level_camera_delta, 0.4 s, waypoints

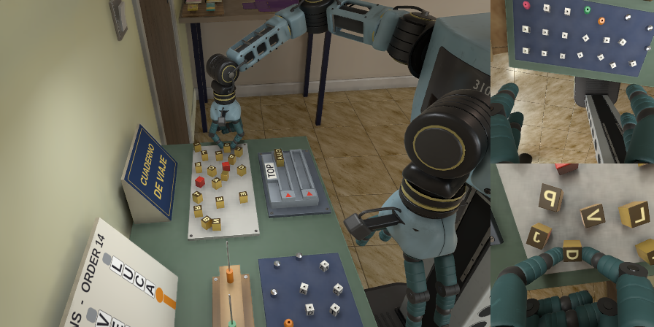R -66 605 882, 1 100 0, -100 1 7, 15, tips 19 -15 131, 19 16 132, -19 -19 81, -19 12 105. L 191 413 285, 0 100 0, -21 0 98, 112, tips 19 66 131, 19 -66 131, -19 -66 131, -19 66 131. Base. Camera 1504, -2 62 79, 100 3 0

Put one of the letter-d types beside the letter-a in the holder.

R534457476500560501485t500505498i500491497m500498504r500508490 B500500500
